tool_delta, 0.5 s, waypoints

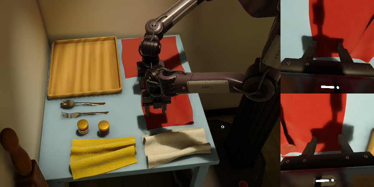R 44 1008 937, 1 100 0, -99 1 -12, 56. L 61 1008 781, 1 100 0, 99 -1 12, 56. Base. Camera 1039, 0 75 66, 100 0 0

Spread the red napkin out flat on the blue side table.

R500501519499500500500 L500498519501501500500 B500500500
